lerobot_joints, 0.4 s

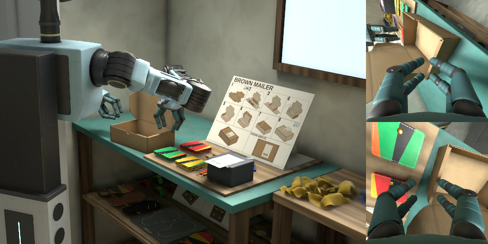R joints 56 45 -60 93 70 -91 -41, 510 -218 952, 3 9 -100, 14 99 9, 42, tips 19 -30 131, 19 29 131, -19 29 131, -19 -29 131. L joints 56 24 -56 56 107 -70 -80, 579 51 957, -2 -81 -59, 2 59 -81, 9, tips 19 13 131, 19 -13 131, -19 -13 131, -19 13 131. Torso joints 771. Base. Camera -1336 -968 1561, 90 34 -28, 35 -93 2
{"right_j1.pos": 56.1, "right_j2.pos": 45.2, "right_j3.pos": -59.5, "right_j4.pos": 93.2, "right_j5.pos": 69.7, "right_j6.pos": -91.2, "right_j7.pos": -41.2, "right_grip.pos": 38, "right_thumb_x.pos": 18.8, "right_thumb_y.pos": -29.5, "right_thumb_z.pos": 130.7, "right_index_x.pos": 18.6, "right_index_y.pos": 29.0, "right_index_z.pos": 131.2, "right_middle_x.pos": -18.6, "right_middle_y.pos": 29.1, "right_middle_z.pos": 131.1, "right_ring_x.pos": -18.6, "right_ring_y.pos": -29.2, "right_ring_z.pos": 131.4, "left_j1.pos": 55.6, "left_j2.pos": 24.2, "left_j3.pos": -55.8, "left_j4.pos": 55.6, "left_j5.pos": 107.5, "left_j6.pos": -70.1, "left_j7.pos": -80.2, "left_grip.pos": 8, "left_thumb_x.pos": 18.7, "left_thumb_y.pos": 12.7, "left_thumb_z.pos": 130.8, "left_index_x.pos": 18.6, "left_index_y.pos": -12.6, "left_index_z.pos": 130.8, "left_middle_x.pos": -18.6, "left_middle_y.pos": -12.9, "left_middle_z.pos": 131.0, "left_ring_x.pos": -18.6, "left_ring_y.pos": 12.9, "left_ring_z.pos": 130.9, "t1.pos": 771.0, "forward.pos": 0.0, "left.pos": 0.0, "turn_left.pos": 0.0}

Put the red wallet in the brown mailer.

{"right_j1.pos": 57.4, "right_j2.pos": 47.2, "right_j3.pos": -60.1, "right_j4.pos": 91.3, "right_j5.pos": 71.2, "right_j6.pos": -91.6, "right_j7.pos": -58.8, "right_grip.pos": 50, "right_thumb_x.pos": 18.8, "right_thumb_y.pos": -36.2, "right_thumb_z.pos": 130.8, "right_index_x.pos": 18.6, "right_index_y.pos": 36.6, "right_index_z.pos": 131.2, "right_middle_x.pos": -18.6, "right_middle_y.pos": 36.8, "right_middle_z.pos": 131.1, "right_ring_x.pos": -18.6, "right_ring_y.pos": -36.9, "right_ring_z.pos": 131.4, "left_j1.pos": 54.7, "left_j2.pos": 24.6, "left_j3.pos": -55.5, "left_j4.pos": 56.0, "left_j5.pos": 107.6, "left_j6.pos": -69.3, "left_j7.pos": -80.6, "left_grip.pos": 9, "left_thumb_x.pos": 18.7, "left_thumb_y.pos": 12.9, "left_thumb_z.pos": 130.9, "left_index_x.pos": 18.6, "left_index_y.pos": -13.4, "left_index_z.pos": 130.9, "left_middle_x.pos": -18.6, "left_middle_y.pos": -12.7, "left_middle_z.pos": 131.1, "left_ring_x.pos": -18.6, "left_ring_y.pos": 13.2, "left_ring_z.pos": 131.0, "t1.pos": 771.0, "forward.pos": 0.0, "left.pos": 0.0, "turn_left.pos": 0.0}
